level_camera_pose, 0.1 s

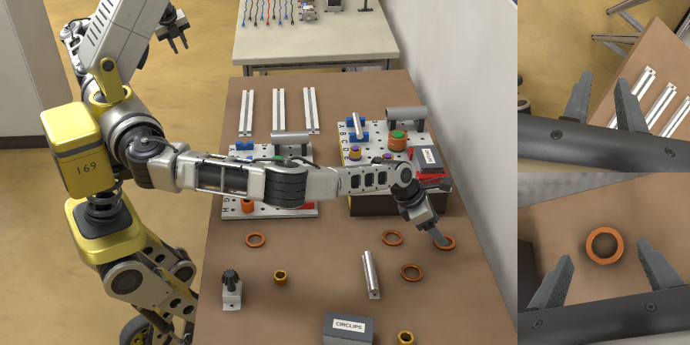R 373 925 940, 56 83 -1, -2 0 -100, 72. L -307 752 1673, 15 94 31, 92 -25 31, 26. Base. Camera 976, -4 61 79, 100 6 0
R593731485556583499498500400072 L423688668515594531592475531026 B500500500

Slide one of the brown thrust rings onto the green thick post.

hold
